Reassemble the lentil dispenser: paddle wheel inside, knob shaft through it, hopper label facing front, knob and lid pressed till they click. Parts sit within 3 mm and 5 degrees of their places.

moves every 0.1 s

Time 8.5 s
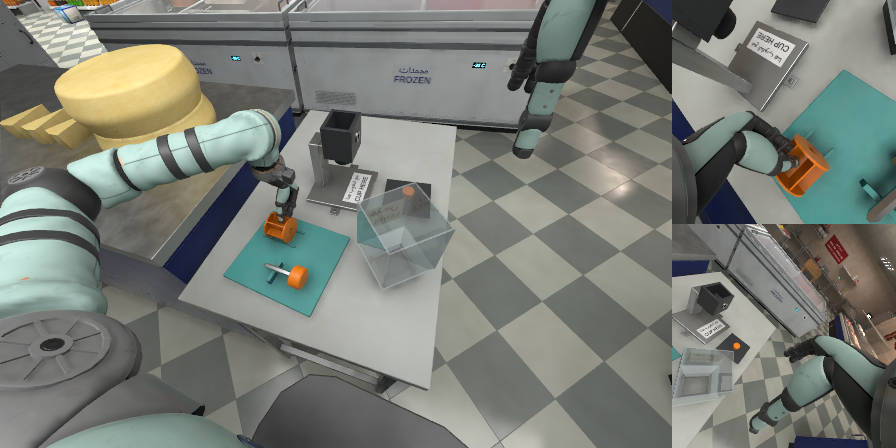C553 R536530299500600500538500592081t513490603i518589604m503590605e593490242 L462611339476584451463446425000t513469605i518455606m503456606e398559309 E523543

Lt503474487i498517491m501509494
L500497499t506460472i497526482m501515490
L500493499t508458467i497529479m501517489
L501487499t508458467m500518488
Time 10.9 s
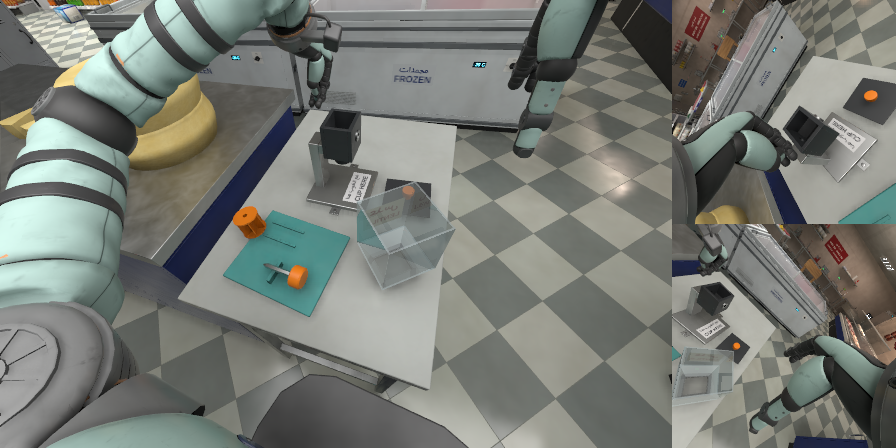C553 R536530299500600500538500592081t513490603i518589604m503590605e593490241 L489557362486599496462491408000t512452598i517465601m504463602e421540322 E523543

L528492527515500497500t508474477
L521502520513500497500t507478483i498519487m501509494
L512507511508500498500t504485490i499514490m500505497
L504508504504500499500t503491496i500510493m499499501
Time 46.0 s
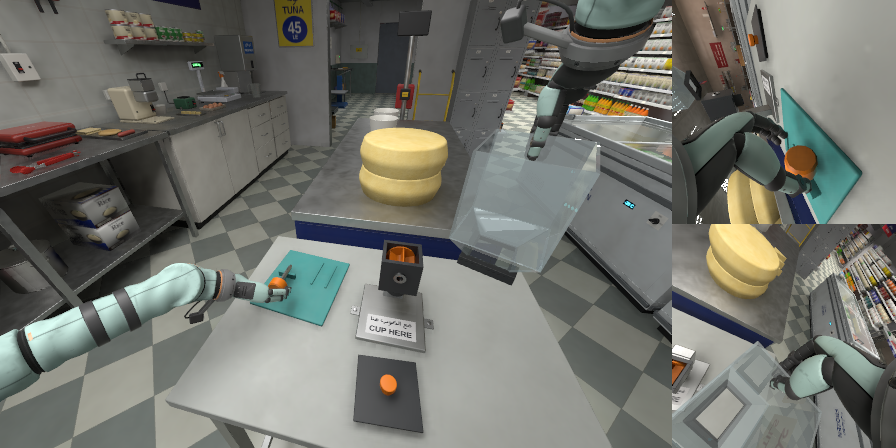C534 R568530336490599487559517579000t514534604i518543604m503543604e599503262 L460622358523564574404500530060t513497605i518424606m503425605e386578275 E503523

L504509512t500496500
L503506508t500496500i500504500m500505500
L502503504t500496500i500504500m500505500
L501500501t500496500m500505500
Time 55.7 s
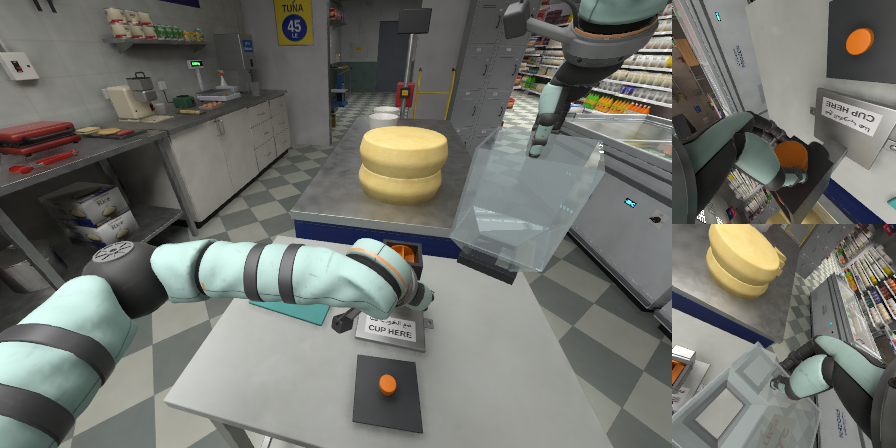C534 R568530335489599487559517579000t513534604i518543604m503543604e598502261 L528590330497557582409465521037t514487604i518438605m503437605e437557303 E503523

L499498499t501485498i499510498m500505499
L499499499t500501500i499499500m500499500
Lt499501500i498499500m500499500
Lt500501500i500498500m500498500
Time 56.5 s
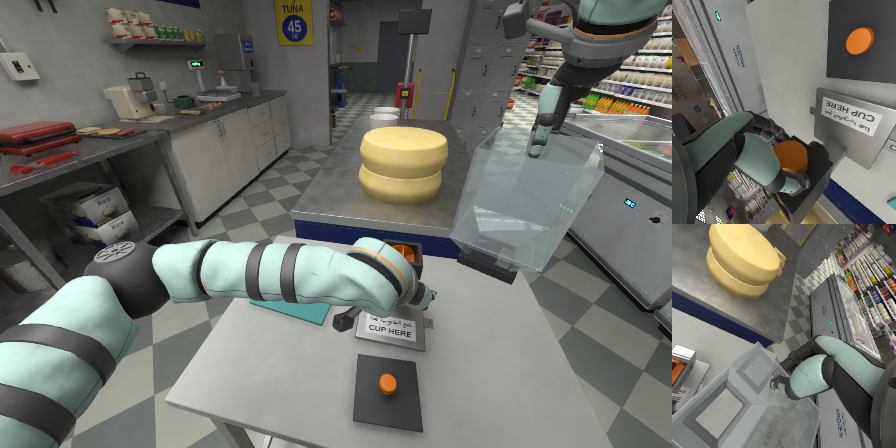C534 R568529336489599487559517579000t513534604i518543604m503543604e598503262 L528590331496557582409465521055t513496604i518429606m503428605e437557303 E503523

Lt499504500i500493500m500493500
R498498499 L498498498t499500501i499498500m500499500
R496498500499503500500 L498497495t500498500
R493498500499507500500 L498496490
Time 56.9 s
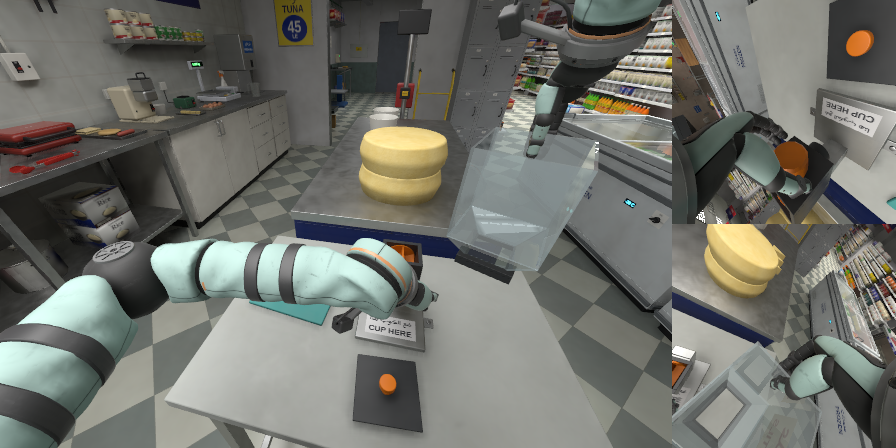C534 R567530336489598487562517577000t513534604i518543604m503543604e597502262 L528590329497557582409465521060t513497604i518425606m503425605e437557303 E503523

R488499501500513501500 L497494483499498499500
R483500502500518501500 L497492477497496498500t500496500i500502500m500503500
R480500503500522501500 L497493476494492495500t500494500i500504500m500505500
R478500503499524501500 L496497477491487493500t500494500
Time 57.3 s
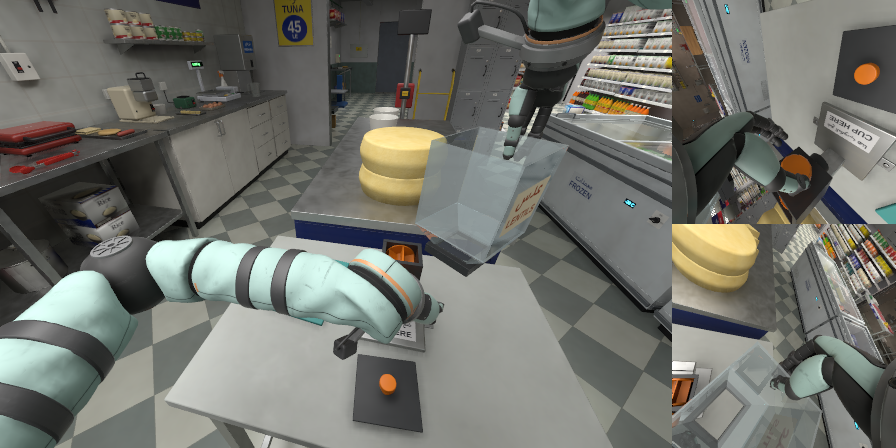C534 R560531338484598490581518556000t513534604i518543604m503543604e590500266 L527588320492563577405471514053t513493604i517427606m503428605e437555303 E503523

R478501503499525501500 L496502481488483491500t500495500i500504500m500505500
R479502503500525501500 L496507484485480489500i500504500
R480503503500525501500 L496511486484479488500t500493500
R482504503500525501500 L496514487485479488500t501480497i500512499m501506499
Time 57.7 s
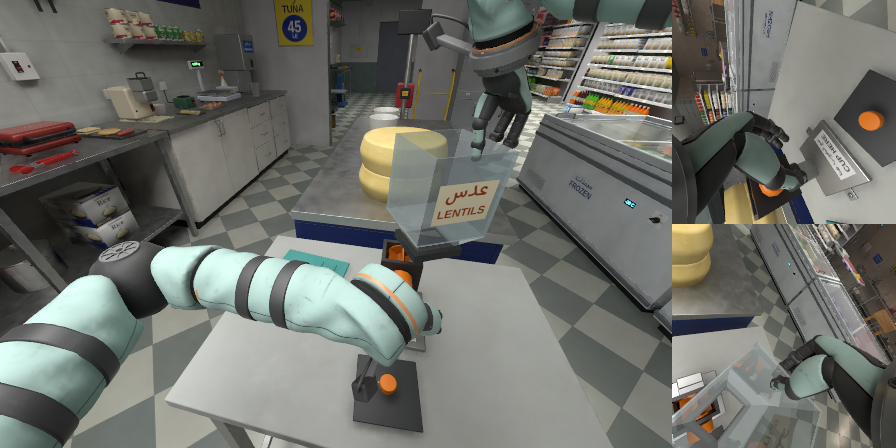C534 R551533340481598497596519521000t513534604i518543604m503543604e577499272 L525593313484580557401488489043t513487604i517432606m503432605e439557303 E503523

R484505502500524501500 L495516488485478488500t500496500i500503500m500502500
R486506501500523501500 L495517489484478488500t500505500i500499500m501500500
R490508500499520501500 L495518489484479488500t499511501m500498500
R493509499500516501500 L495518490485479488500m500498500e493524496
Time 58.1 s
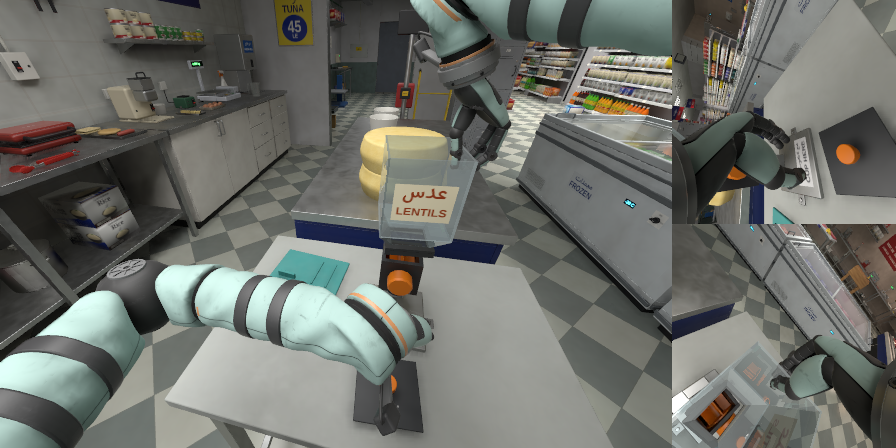C534 R546537341480598503597520489000t513534604i518543604m503543604e567501277 L523602308485594531409499459041t513487604i517433605m504433605e437563302 E503523

R496509499500510501500 L495519492485478488500
R499507498500505501500 L496519493485479488500
R500504498 L497517494486481490500
R500501498 L497514496489484491500
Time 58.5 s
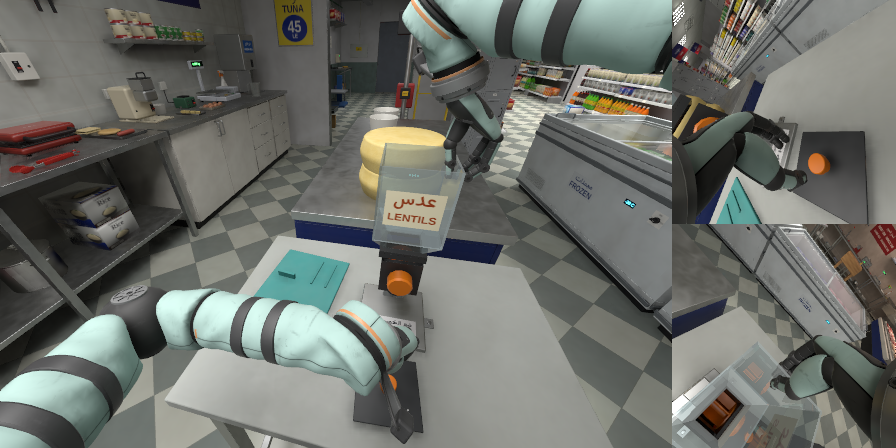C534 R545540342480598504596521482000t513534604i518543604m503543604e566503278 L522610304495600506426501433044t512489604i517433605m504432605e434573300 E503523

L498510497492489494500
R500498498 L498505498495494496500
L499501498498497498500
L500499499
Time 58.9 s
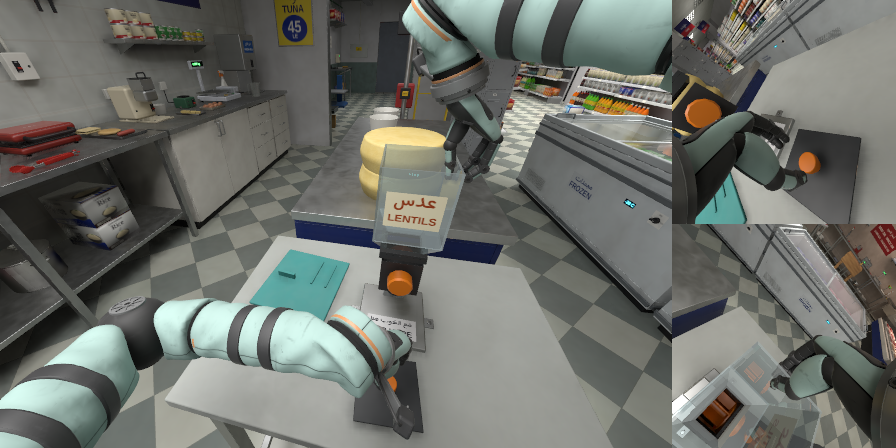C534 R545541342480598504596520482000t513534604i518543604m503543604e567503279 L522613304500600500432500427044t512489604i517433605m504432605e432577299 E503523

hold
hold
Ri498472479m501486491
hold
hold
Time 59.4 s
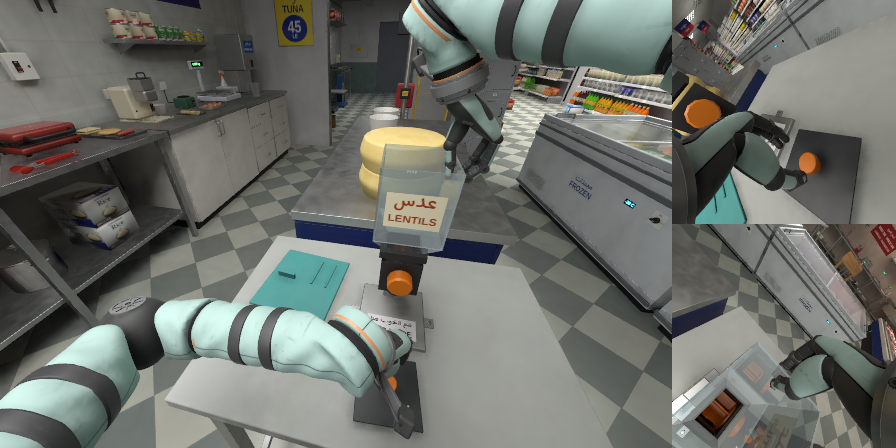C534 R545541342480598504596521482000t513534604i517543604m504543604e567503279 L522613304500600500432500427044t512489604i517433605m504432605e432577299 E503523

hold
R500499498500500500500
R499501499
R499502499500501499500
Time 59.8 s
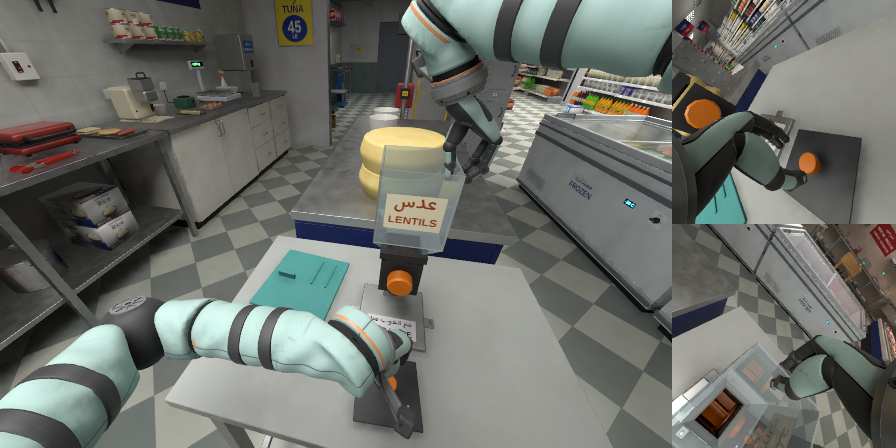C534 R545541342480598504596520482000t513534604i517543604m504543604e566503279 L522613304500600500432500427044t512489604i517433605m504432605e432577299 E503523

R500503499
R500505498
R500505498 L501498498
R500504498
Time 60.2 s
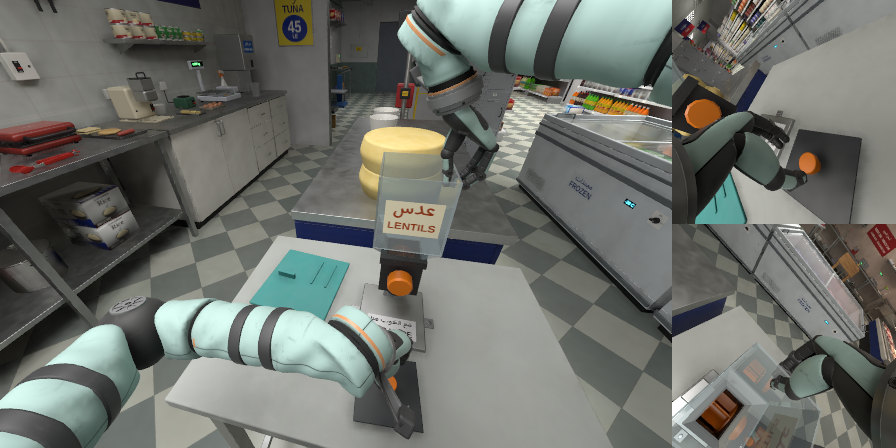C534 R545544342482598504596519481000t513534604i517543604m504543604e567504280 L522613304500600500432500427044t512489604i517433605m504432605e433577299 E503523

R500503498 L500499499
hold
hold
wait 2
R499500498500500500500t504535478i499478486m500489494
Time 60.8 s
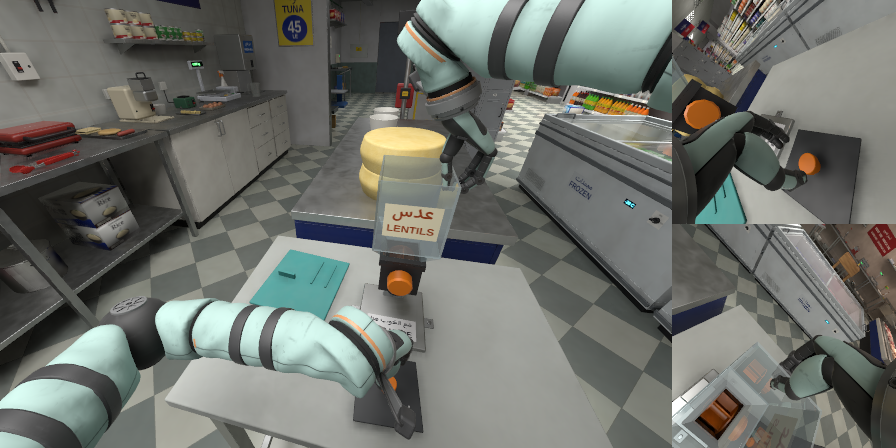C534 R545545342481598504596519481000t513534604i517543604m504543604e568505280 L522613304500600500432500427044t512489604i517433605m504432605e433577299 E503523

Rt501513495i499492496m500496498
Rt500499500i500501500m500501500
R500500499t500499500m500501500
Rt500498500i501501500m500502500
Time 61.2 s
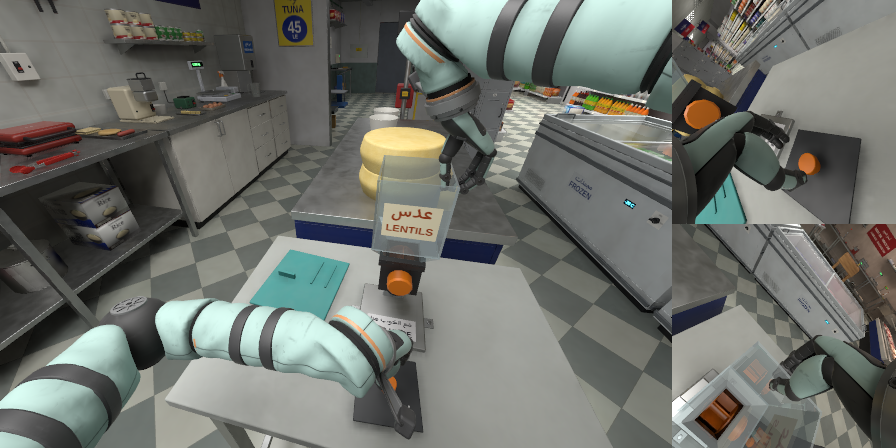C534 R545545342482598504596519481000t513532604i517545604m504544604e568505280 L522613304500600500432500427044t512489604i517433605m504432605e433578299 E503523

Rt500498500i500502500m500503500
Rt500495500i500506500m500507500
Rt500491500i500512500m500510501
Rm499509501
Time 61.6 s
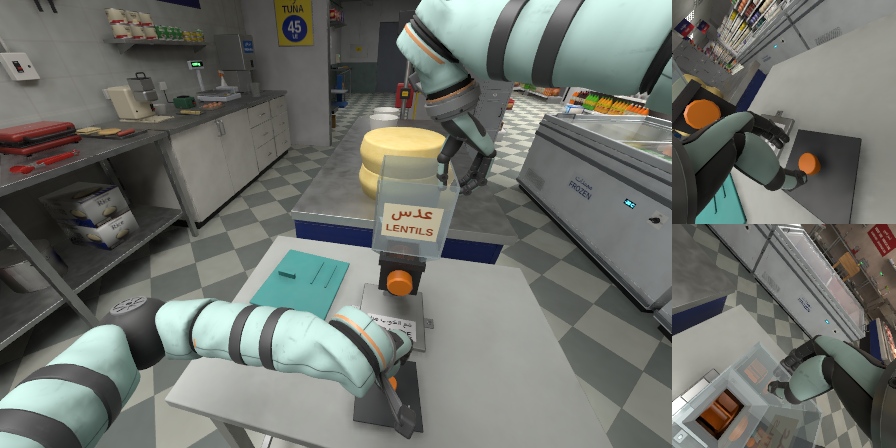C534 R545546342481598504596519481011t513527604i517550604m504551604e568505280 L522613304500600500432500427044t512489604i517433605m504432605e433577299 E503523

Ri500506501
R500497498
R500494498 L500502499
R500488498 L500507499
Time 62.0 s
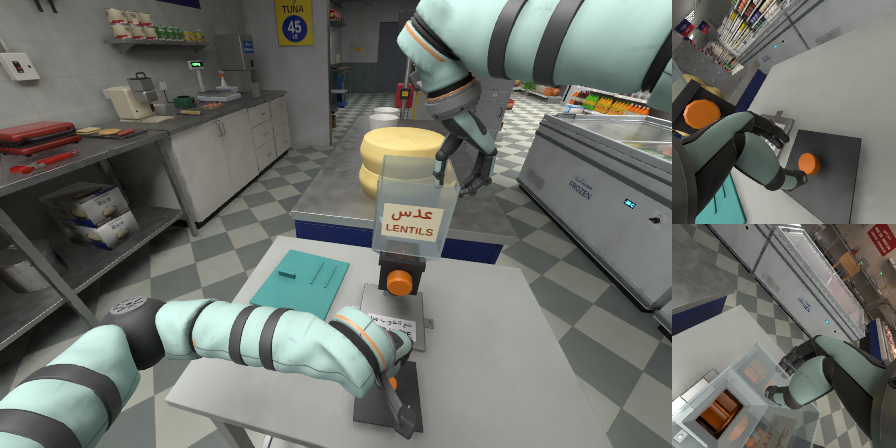C534 R545545342481598504596519481022t513522604i517556605m503556605e567505280 L522614304500600500432500427044t512489604i517433605m504432605e433578299 E503523

R503479498 L500513499
R508471496 L500516498t500496500i500503500m500503500
R520471492e504490491 L500516498t500495500i500505500m500505500
R531475489e517492489 L500514499t500495500i500505500
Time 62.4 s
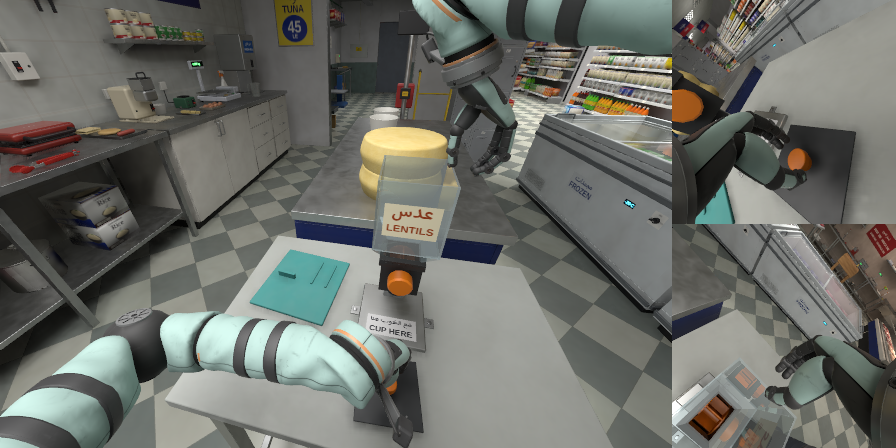C534 R550535341481598504596519481022t513522604i517556605m503556605e567500276 L522621304500600500432500427039t512486604i517435605m504434605e433583297 E503523

R541484487e526493487 L501510499t500496500i500505500m500504500
R542491488 L500506499t500496500i500506500m500504500
R532495491 L500502499i500505500m500504500
R518497494 Lt500497500i500506500m500504500
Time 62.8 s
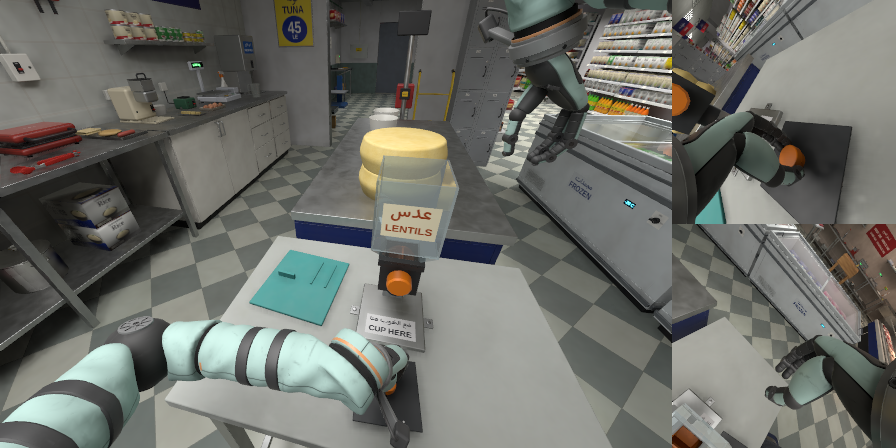C534 R566530336481598504596519481022t513522604i517556605m503556605e577497270 L522624304500600500432500427029t513482604i517441606m504440605e432585296 E503523

R507498496 Lt500496500i500506500m500504500
Lt500499500i500501500m500504500
Lt500501500m500504500
Lm500504500
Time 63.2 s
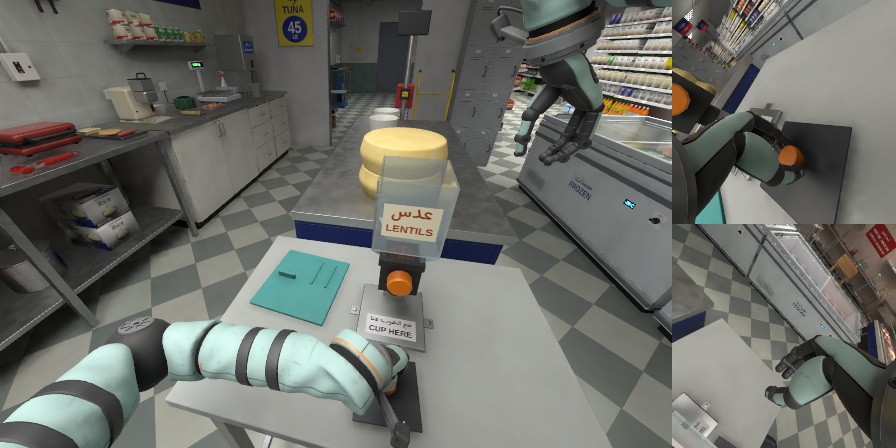C534 R568530336481598504596519481022t513522604i517556605m503556605e579497269 L522624304500600500432500427026t512482604i517443606m504444605e432585296 E503523

Lt501494499i500506499m500500499
Lt501486497i500510497m500501499
Li500509498
Lt501487497i500509497m500503499
Lt501487497
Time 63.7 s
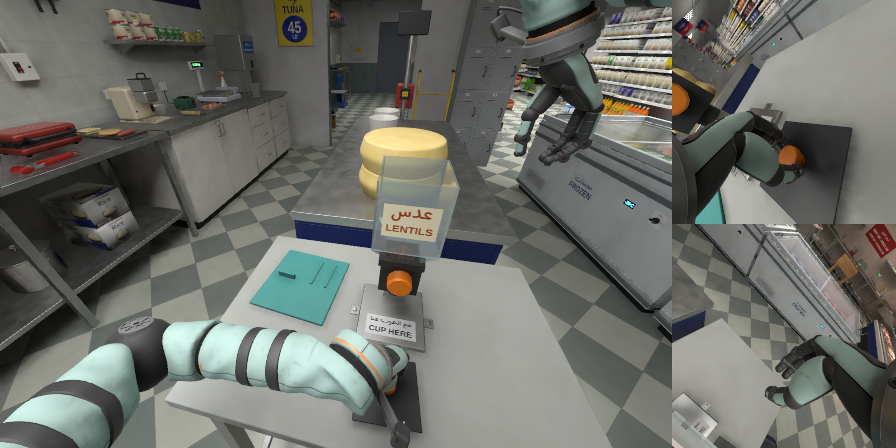C534 R568530336481598504596519481022t513522604i517556605m503556605e579497269 L522625304500600500432500427023t512480604i518445605m503444605e432585296 E503523

R498498499 Li499510497
hold
hold
L499497499
L499494499
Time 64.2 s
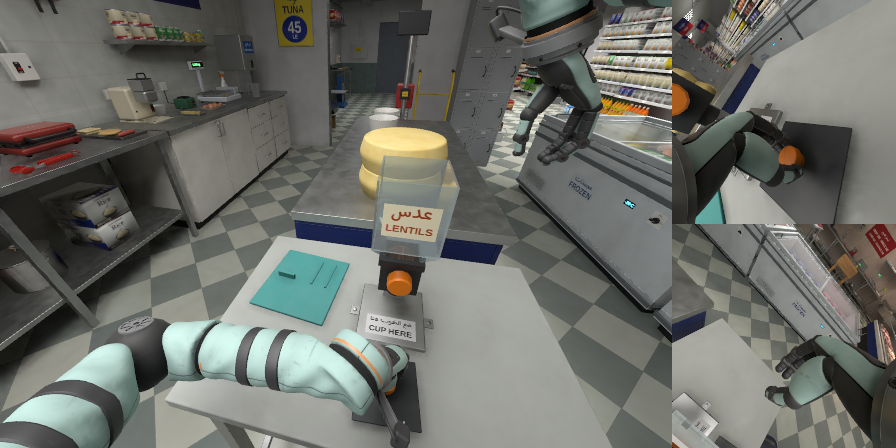C534 R568530336481598504596519481022t513522604i517556605m503556605e579497269 L522624304500600500432500427023t512480604i518445605m503444605e432585296 E503523

L500489499
L500482499
L499477499
L500479499t502485496i500510497m500504499
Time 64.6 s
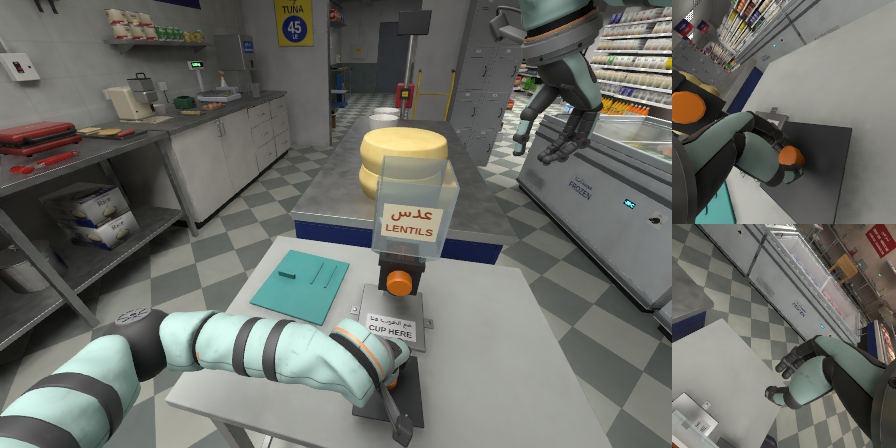C534 R568530336481598504596519481022t513522604i517556605m503556605e579497269 L522618304500600500432500427023t512480604i518445605m503444605e432581298 E503523

L500486499t502483496i500512497
L499492499t503481495i499513496m500505498
hold
hold
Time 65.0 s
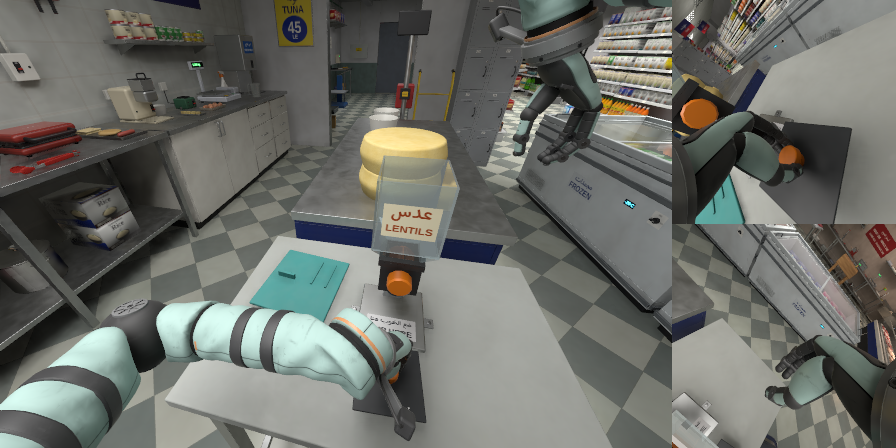C534 R568530336481598504596519481022t513522604i517556605m503556605e579497269 L522614304500600500432500427022t513480604i518445606m503444605e433578299 E503523

Lt502482495
L500498499
L500492499
L500484499
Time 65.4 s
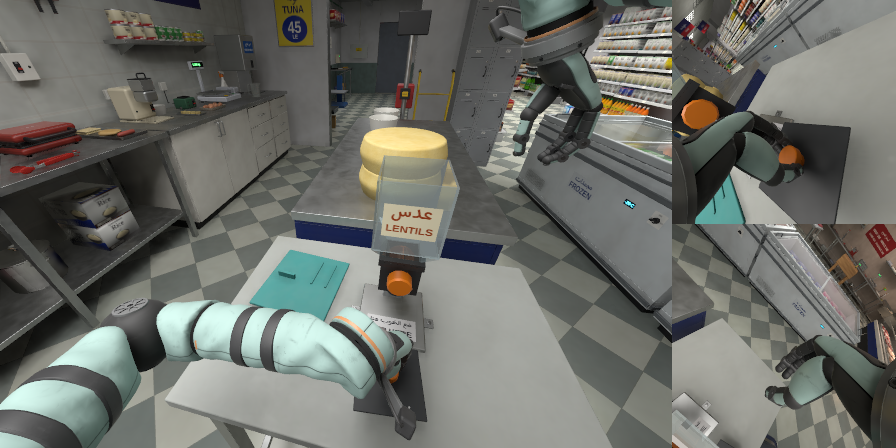C534 R568530336481598504596519481022t513522604i517556605m503556605e579497269 L522613304500600500432500427022t513480604i517445606m503444604e433578299 E503523

L500472499
L500460499500501500500
L501449500
L501443500501501500500
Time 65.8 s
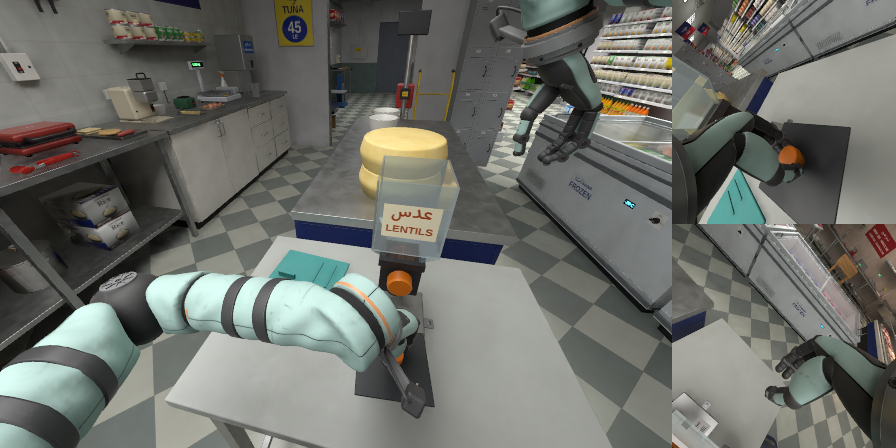C534 R568530336481598504596519481022t513522604i517556605m503556605e579497269 L523597304500600500431500428022t513480604i517445606m503444604e434566302 E503523

L500441500
L500441500500501500500
L501440500e504461499
L501441500500501500500e506463497
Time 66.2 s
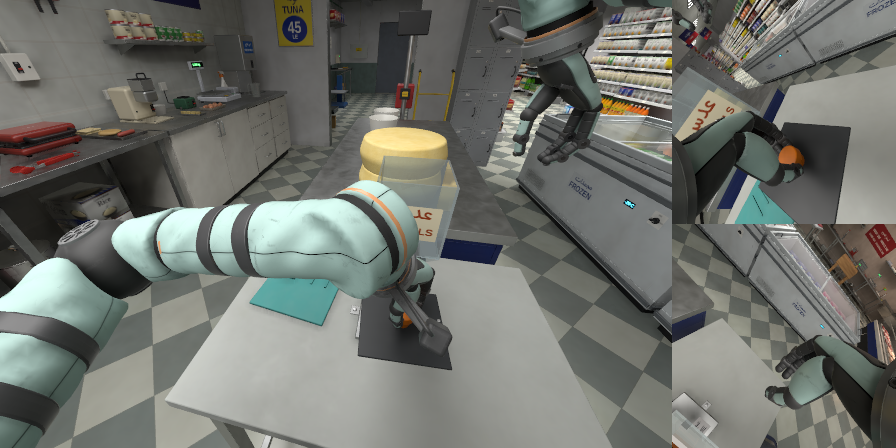C534 R568530336481598504596519481022t513522604i517556605m503556605e579497269 L523572305500600500430501428022t513480604i517445606m503444604e436546303 E503523

L501442502e504466496
L500441503500501500500e505466494
L501441506e508466492
L502443509e510472492
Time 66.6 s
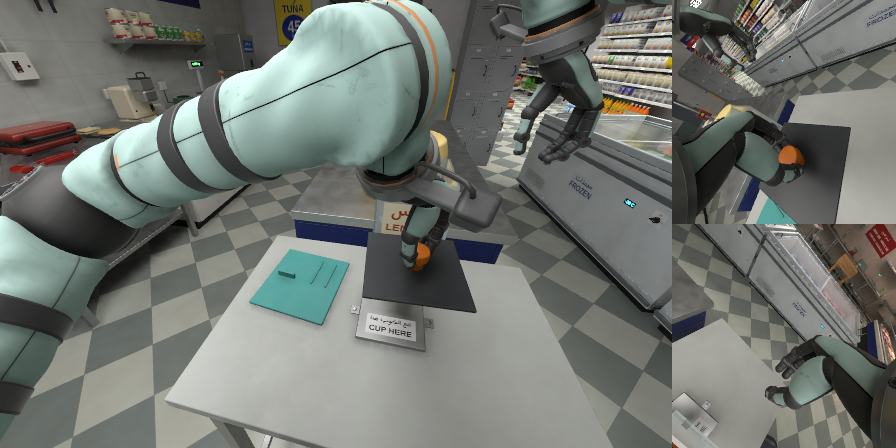C534 R568529336481598504596519481022t513522604i517556605m503556605e579497269 L524546307500600500429500429022t513480604i517445606m503444604e439529300 E503523

L503447516501501499500e513478493
L505453524
L507463534t501482495
L509474543500501500500
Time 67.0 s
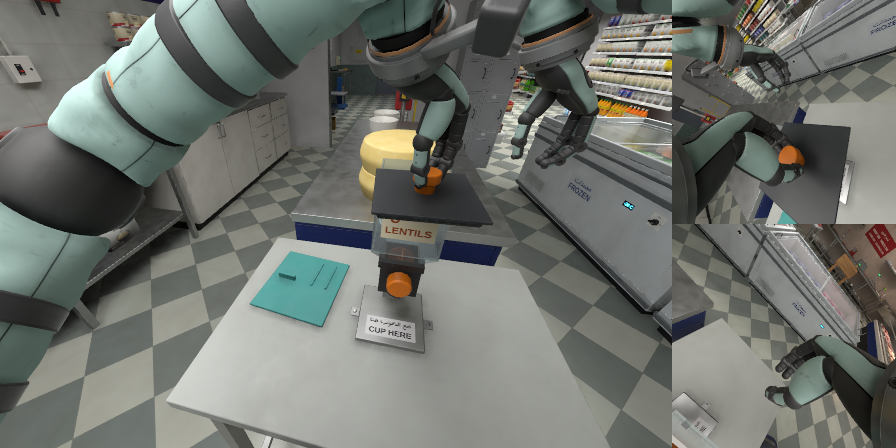C534 R568531336481598504596519481022t513522604i517556605m503556605e579497270 L526527319501600500428501430022t513480604i517445606m503444604e446521297 E503523

L510486549
L510497550502501499500
L508506542
L505511531
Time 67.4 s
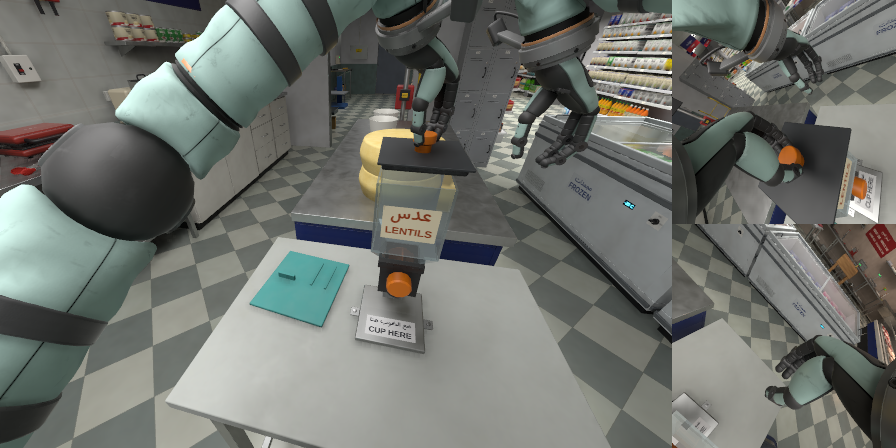C534 R568531336481598504596519481022t513522604i517556605m503556605e579497270 L531524339501600500427501432022t512480604i517445606m503444604e459521295 E503523

L502511518
L500510508
L499507502
L499503500
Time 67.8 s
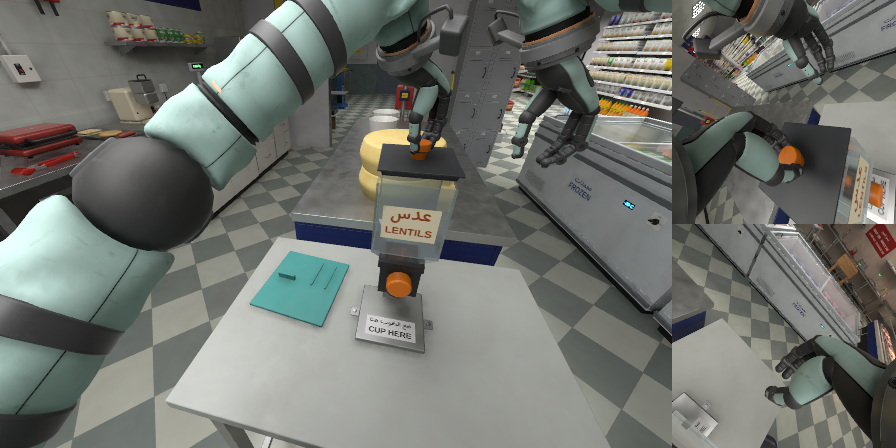C534 R568531336481598504596519481022t513522604i517556605m503556605e579497270 L532529344501600501427501431022t512480604i517445606m503444604e461524295 E503523

R499499498
hold
hold
hold
